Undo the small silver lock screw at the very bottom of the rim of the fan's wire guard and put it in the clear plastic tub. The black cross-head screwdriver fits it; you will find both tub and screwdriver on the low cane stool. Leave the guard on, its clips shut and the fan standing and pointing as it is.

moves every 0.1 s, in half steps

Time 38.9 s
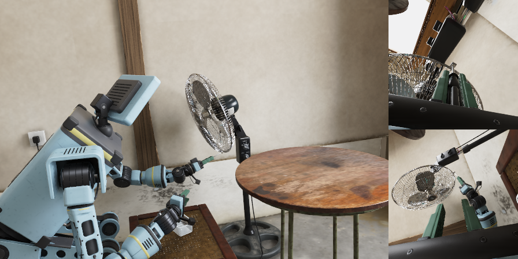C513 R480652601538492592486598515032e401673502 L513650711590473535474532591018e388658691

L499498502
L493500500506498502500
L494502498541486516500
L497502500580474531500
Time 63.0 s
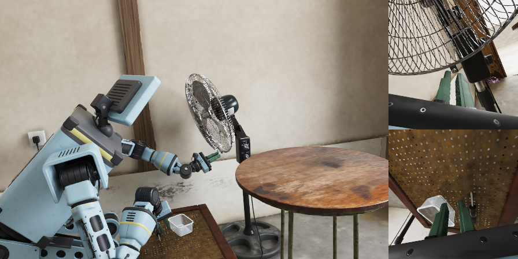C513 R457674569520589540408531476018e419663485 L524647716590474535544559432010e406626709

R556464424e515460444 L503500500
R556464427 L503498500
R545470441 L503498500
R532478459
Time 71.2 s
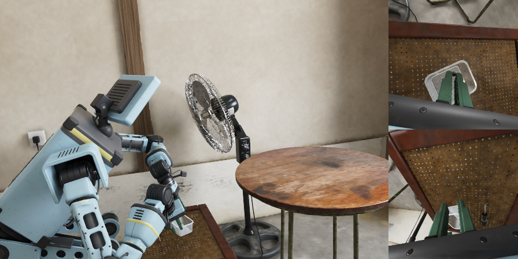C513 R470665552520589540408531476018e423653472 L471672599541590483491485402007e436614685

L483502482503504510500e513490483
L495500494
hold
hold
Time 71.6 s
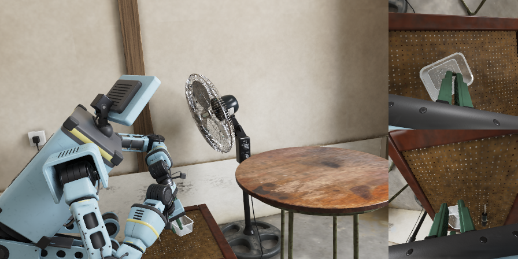C513 R470665552520589541408531476018e423653472 L469672596537591483489486402007e437613683

L500520500
L498542499500502500500
L498562499
L501568498
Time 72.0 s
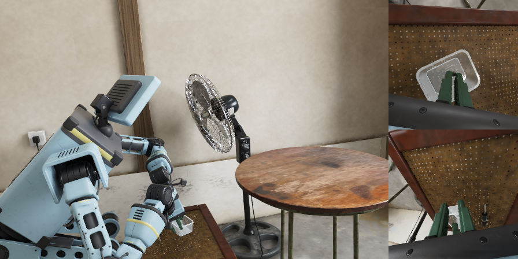C513 R470665552520589541408531476018e423653472 L469682596536592483489486402007e436618682

L498560499
L500542500
L500528500
L500518500500500500510
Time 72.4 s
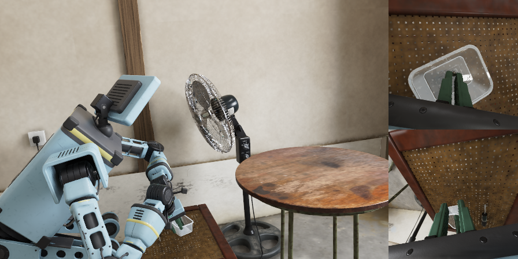C513 R470665552520589541408531476018e423653472 L469690596537591483488486402007e435623681

hold
hold
hold
hold
hold
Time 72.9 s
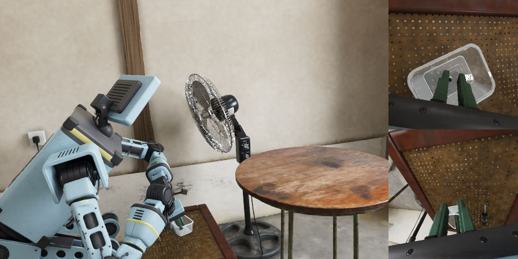C513 R470665552520589541408531476018e423653472 L469691596537591483489486402017e434624681

L500478500
L500452500500500500528
L496424502
L489406504
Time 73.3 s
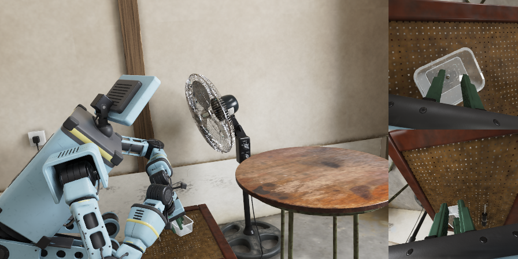C513 R470665552520589541408531476018e423653472 L468682596537591483489486402038e436619682

L478398509498500499500
L467404513e503444522
L470422512
L478444509
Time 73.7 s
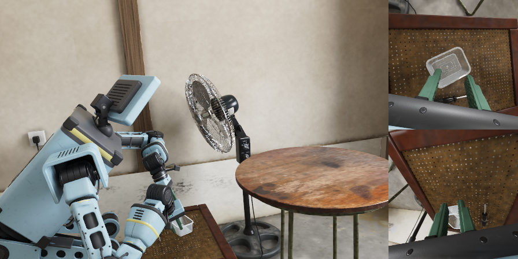C513 R470665552520589541408531476018e423653472 L463661599537591482488485402045e436608686

L488472506
hold
hold
hold
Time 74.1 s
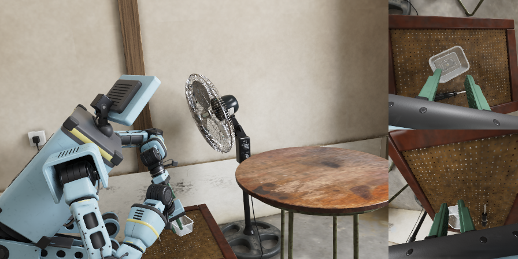C513 R470665552520589541408531476018e423653472 L462658600537591482488486402045e436606687

hold
hold
hold
hold
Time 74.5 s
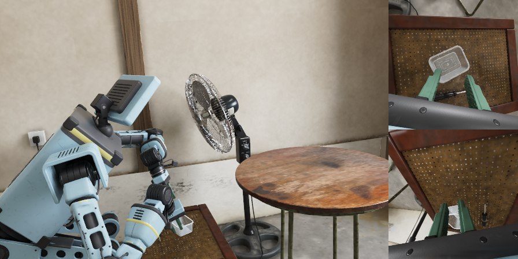C513 R470665552520589541408531476018e423653472 L462658600537591482488486402045e436606687

hold
hold
hold
hold
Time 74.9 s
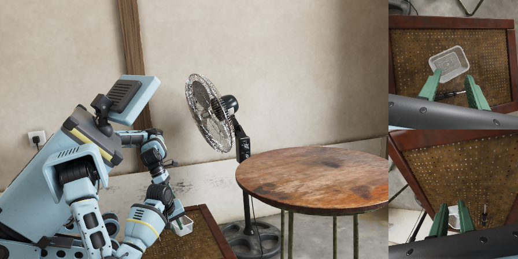C513 R470665552520589541408531476018e423653472 L462658600537591482488486402045e436606687

done
